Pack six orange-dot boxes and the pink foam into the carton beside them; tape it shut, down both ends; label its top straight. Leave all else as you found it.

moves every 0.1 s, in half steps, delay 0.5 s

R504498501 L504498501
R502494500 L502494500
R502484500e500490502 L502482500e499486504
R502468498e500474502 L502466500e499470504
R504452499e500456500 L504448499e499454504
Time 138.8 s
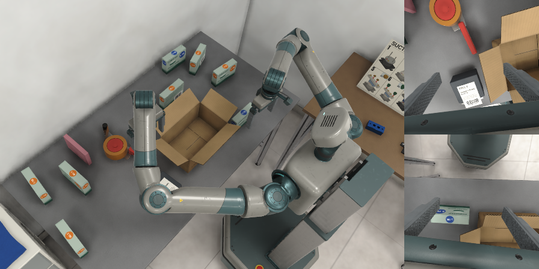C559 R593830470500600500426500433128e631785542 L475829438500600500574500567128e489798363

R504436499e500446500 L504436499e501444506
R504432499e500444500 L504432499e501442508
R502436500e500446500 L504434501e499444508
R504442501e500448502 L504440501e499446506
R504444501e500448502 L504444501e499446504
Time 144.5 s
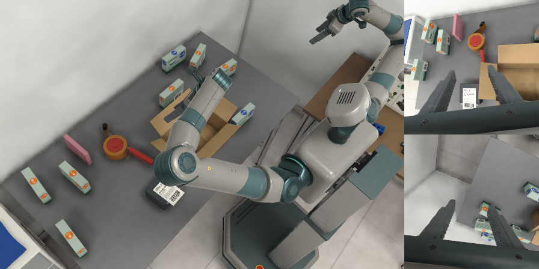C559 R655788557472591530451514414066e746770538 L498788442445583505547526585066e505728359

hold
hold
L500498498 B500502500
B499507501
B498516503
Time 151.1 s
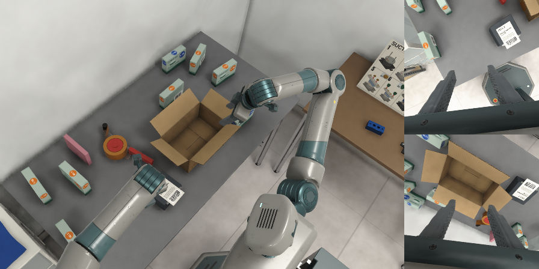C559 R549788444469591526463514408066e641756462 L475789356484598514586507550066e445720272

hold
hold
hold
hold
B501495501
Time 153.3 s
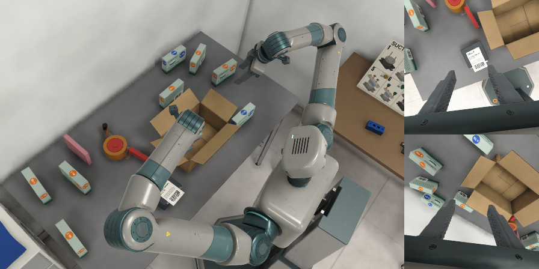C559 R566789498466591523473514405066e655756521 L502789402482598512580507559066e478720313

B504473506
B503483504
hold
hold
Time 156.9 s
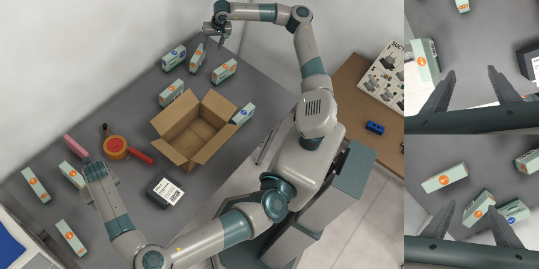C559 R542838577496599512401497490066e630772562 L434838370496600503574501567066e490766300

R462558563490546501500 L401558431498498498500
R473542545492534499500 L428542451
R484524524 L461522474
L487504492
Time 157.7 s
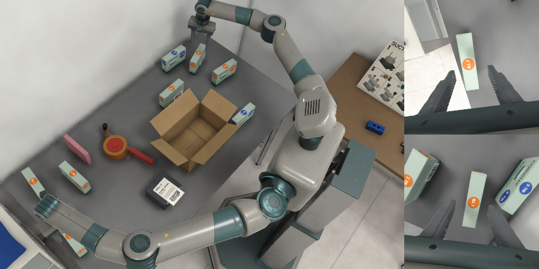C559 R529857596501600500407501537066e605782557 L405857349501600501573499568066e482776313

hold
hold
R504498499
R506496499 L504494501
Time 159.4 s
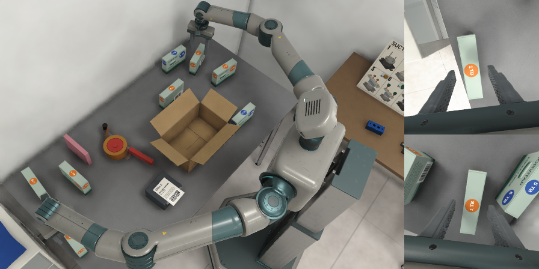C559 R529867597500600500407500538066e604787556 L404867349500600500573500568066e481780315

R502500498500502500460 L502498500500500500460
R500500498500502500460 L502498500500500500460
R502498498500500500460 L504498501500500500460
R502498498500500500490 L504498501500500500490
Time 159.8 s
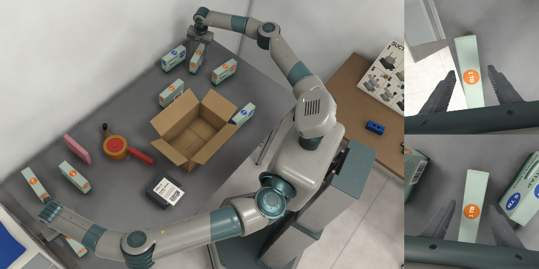C559 R530873597500600500407500538066e604791556 L404873350500600500573500568066e480783317

R502490498500498500490 L507496505500500500490
R504454499500488500490 L532480529500500502490
R504408499500476498500 L560464559497498504500
R504370499501468496500 L585446583
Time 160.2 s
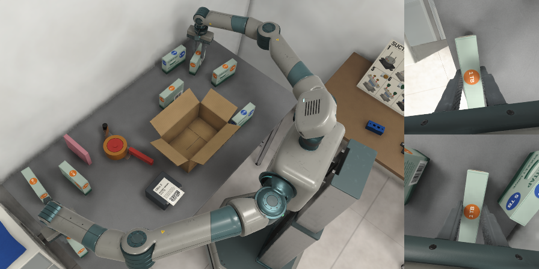C559 R529873597500600500408500538035e604791556 L404873350500600500573500568034e480783317

R507354497501464494500 L596438593497496504500e508452489
R507352495501462494500 L599438597498496502500
R508354487501458494500 L597438599496496501500
R513364469501456494500e501428494 L599440599496496501500
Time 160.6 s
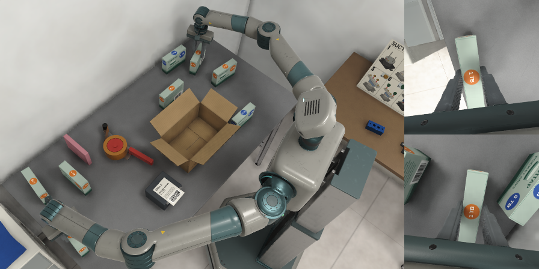C559 R529870597501600500406500535035e604790556 L406872352500600499573501568035e480782316

R518374448501454492500 L597440599495496503500
R528396421501452492500 L599438599
R535418400501452492500 L599440597497496504500e492458543
R539446382501454494500 L599440597497496504500e490454553
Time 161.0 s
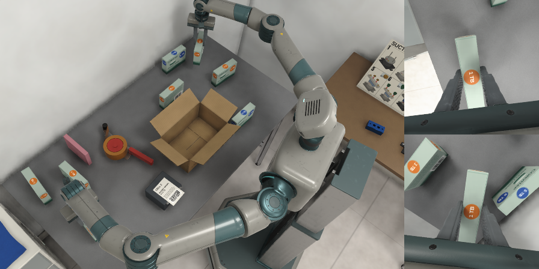C559 R530848596503600501401503516035e604780556 L420863366497600497572504569035e483775311

R541468371501458494500 L599440597495496503500e488454565
R542486363499460494500 L597440597e487456575
R543494359499462494500 L597440597496498501500e488456579
R543498359499462494500 L597442597495496503500e492452586
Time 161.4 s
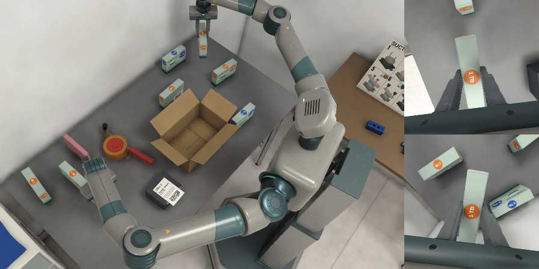C559 R532829588506600504401507490035e607769556 L435854382495600495570507571035e483769314

R543498357499462494500 L597442597e495450592
R543498359499462492500 L597442595497496504500e498450599
R543498359499462492500 L597440595497496504500e501450601
R543498357499462494500 L597440597495496503500e506450608
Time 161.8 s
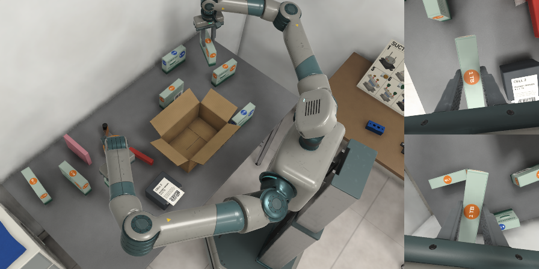C559 R539824568508599507406510467035e617765558 L450845398493599492569510572035e481761322

R543498357499462494500 L597442597495498503500e512450613
R543498359499462494500 L597442597495498503500e517450616
R540498364499464494500 L592444590497498504500e522454610
R529498399499474496500 L567460564e518468582
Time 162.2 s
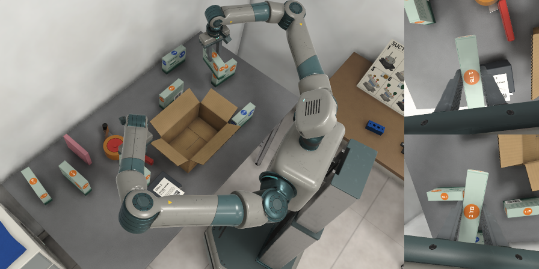C559 R545824546510599510416514448035e622763559 L465836414491599490567513573035e480753336

L539476534500498502500
R508500475 L515490510
hold
hold
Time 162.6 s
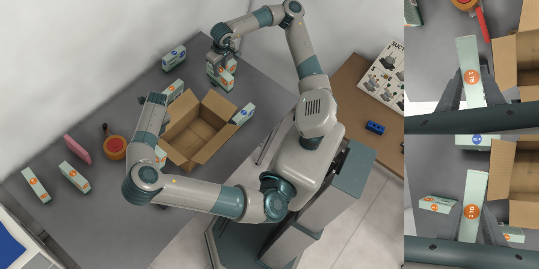C559 R552823524511599512429516431035e619761558 L480827430489599487565517574035e482745353

hold
hold
hold
R501496496 L501498496
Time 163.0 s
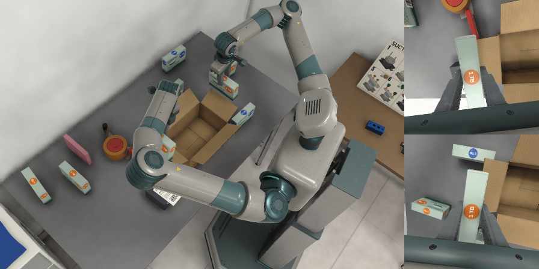C559 R555824515511599513436517425035e615759556 L487824437488598486564518574035e484740363

R499496496
hold
L501498496
hold
R503498496
hold
L523498511
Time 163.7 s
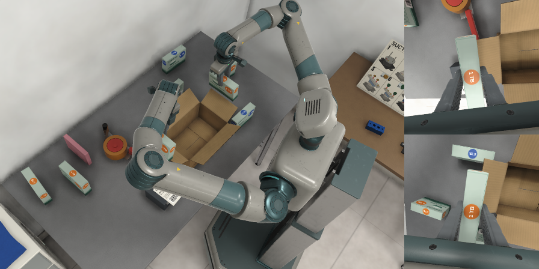C559 R554824515511599513436517425035e615759556 L487824436488598486564518574035e484740363

L559498539
L593498566
L615502582e529486609
L610524579e527498609
L590562562e516522597
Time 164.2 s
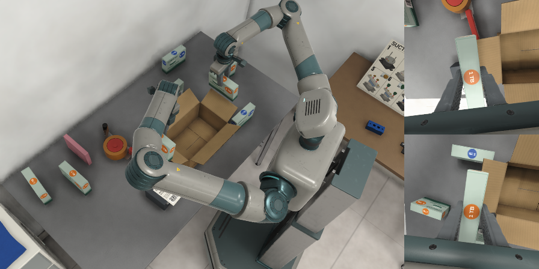C559 R554824514511599513436517425035e615759556 L487824436488598486564518574035e484740362

L561598539502500498500e501548577
R499496496 L532626517e488570555
L512636502e480580540
L501638494e479588533
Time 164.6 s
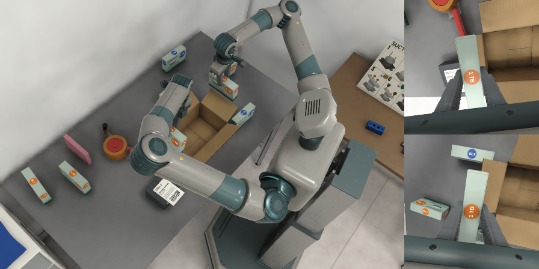C559 R554824514511599513436517425035e615759556 L500824446488598486564518574035e486739373

L497630492e482582528
L497622492e484578524
L497602492
L497582492
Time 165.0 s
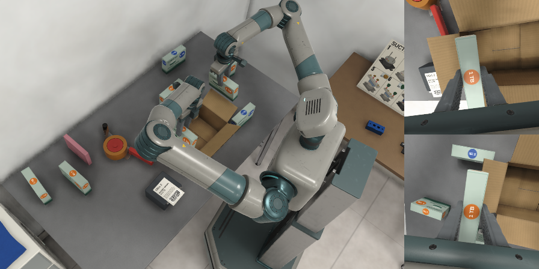C559 R554824514511599512436517425035e615759556 L510843453489598487564518575035e487747388

L497554492
L499530494
L501512496500500500510
L503502496500500500506
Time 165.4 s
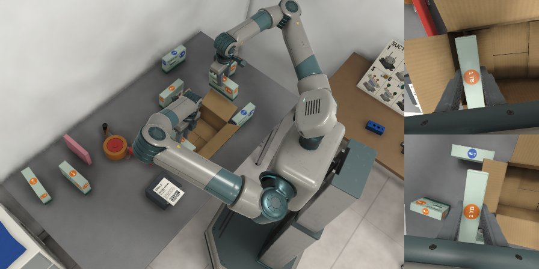C559 R554824515511599513436517425035e615759556 L509863453489598487564517575035e484759392

hold
hold
L502480500
L505444505
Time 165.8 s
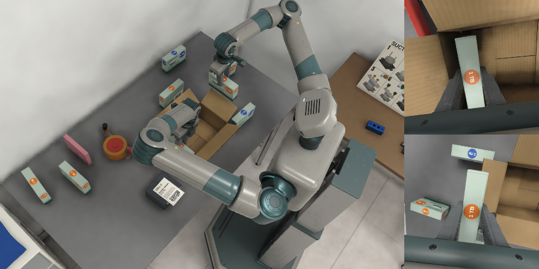C559 R554824514511599513436517425035e615759556 L509870452489599487564517575035e484763393

L507406507502500498500e510444487
L509380507505500497500e510430473
L497376492507500495500e502430448
L478386471509500493500
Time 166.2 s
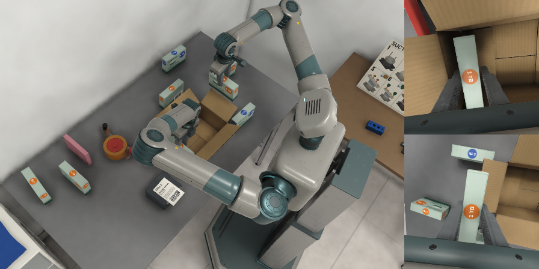C559 R554824515511599513436517425035e615759556 L509870452489598487564517574041e484764393

L454412443509500491500
L433442419510500489500
L421468406510500489500
L416482399509500491500e475516351
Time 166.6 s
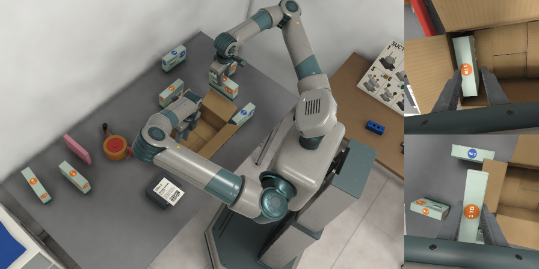C559 R555824515511599512436517425035e615759556 L510854453490599489565515575041e485754389

L414486397509500493500e485518354
L414488397507500493500e493520357
L428490413507500495500
L454494443
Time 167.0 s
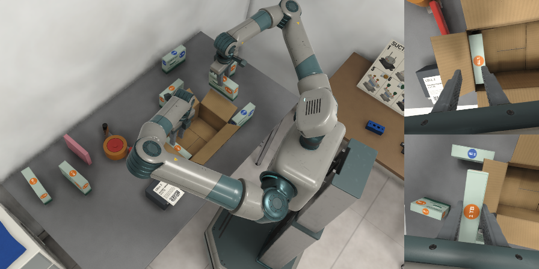C559 R554824514511599512436517425035e615759556 L501843443495600494565508575041e481750369

hold
hold
L500498498498500500500
hold
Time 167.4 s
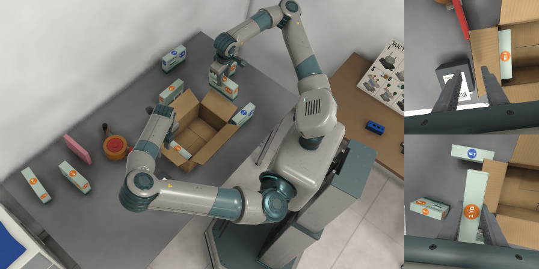C559 R554824514511599513436517425035e615759556 L489841429499600499566502575041e479752351

L502498498
R497496490
R480496457
R458498417502500498500e410480465
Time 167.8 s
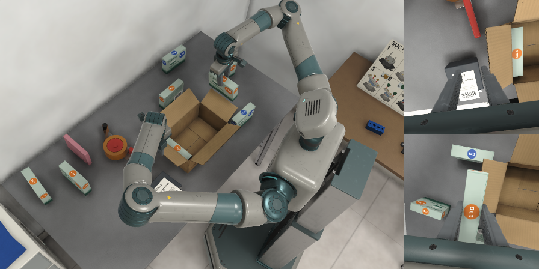C559 R554824514511599513436517425035e615759556 L484841424500600500566500575041e479754341

R438500386e375474445
R431508375e368478436
R442540388e384506447
R458578415e407534460
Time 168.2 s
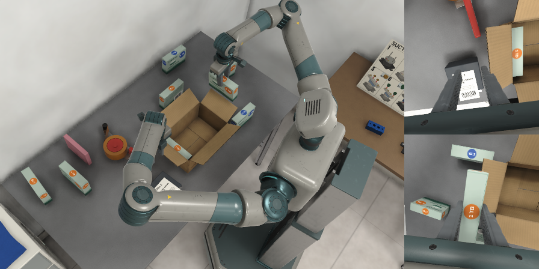C559 R554824514511599513436517425035e615759556 L484841424500600500566500575041e479754341

R479614450
R493634479
R503640496
R508638503
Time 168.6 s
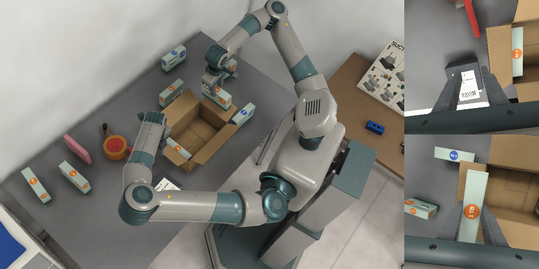C559 R545825497512598514436519426035e599756549 L484841424500600500566500575041e479754341

R509628505e491580507
R509614505
R507592505
R508570503
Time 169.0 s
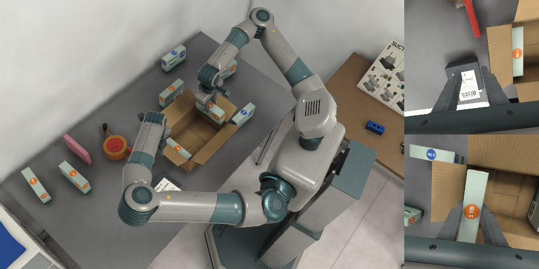C559 R540842489512598514436518426035e586763544 L484841424500600500566500575041e479754341

R506542503
R504520501500500502510
R502506500500500502506
R502494498
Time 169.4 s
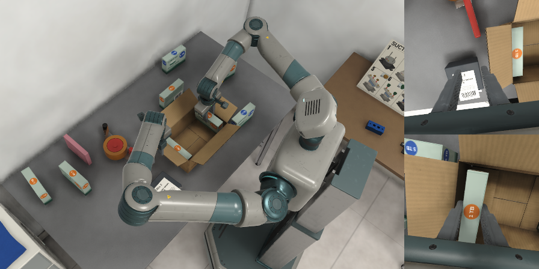C559 R541865490512598514436518426035e584779546 L484841424500600500566500575041e479753341

R499460494500502500500
R493422491500504500500
R494392489500518502500
R495386491499532504505e508430497
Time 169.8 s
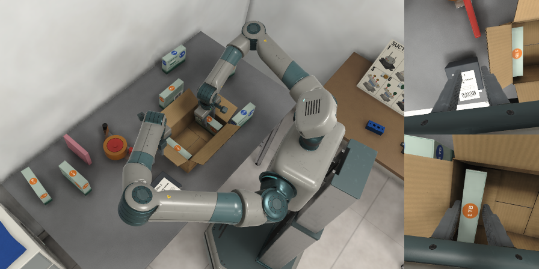C559 R542870490512598513436518426045e584782546 L484841424500600500566500575041e479753341

R494394501499542504500e518434503
R486410512499548506500
R474434528499550506500
R461456545499550506504
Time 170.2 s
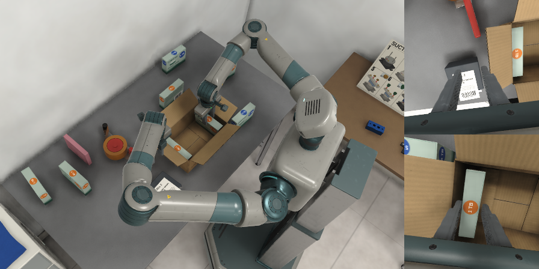C559 R541864489511598513435517426041e584780546 L484841424500600500566500575041e479754341

R447476559499550506500
R437488570501550506500
R432496575501550506500
R430498577501550506505e496506499
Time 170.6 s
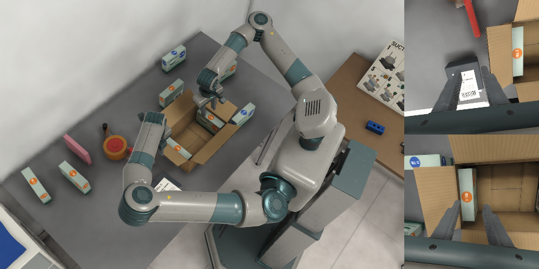C559 R539847490511599510419515443046e587769546 L484841424500600500566500575041e479754341

R430498577501550506500e492506497
R430498577501550508500e489506494
R430500577501550508500e483508491
R430500577501550508505
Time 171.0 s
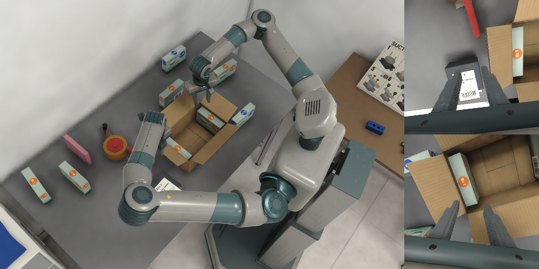C559 R530843499511599507406512468050e589767547 L484841424500600500566500575041e479754341

R430498577501550508500
R430500577501550508500
R430500577501550508500
R433504573501550508504
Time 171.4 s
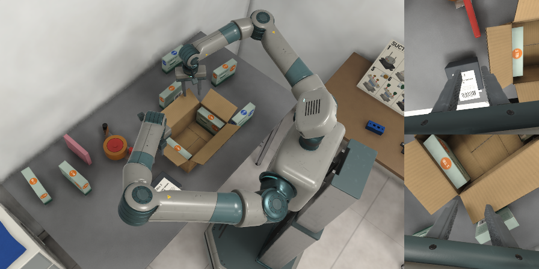C559 R519843511510599504401510495055e589768547 L484841424500600500566500575041e479754341

R442518562501550508500
R455536548501550508500
R471564530503550507500
R486578516503548507500
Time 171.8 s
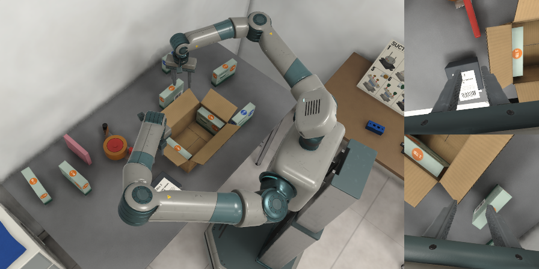C559 R507843523507600501403506523060e586769545 L484841424500600500566500575041e479754341

R495564505501534506500
R500536500499520504503
hold
hold
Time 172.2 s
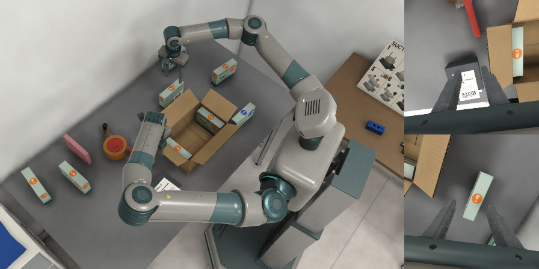C559 R497848534503600499415503552064e580774543 L484841424500600500566500575041e479754341

hold
hold
hold
hold
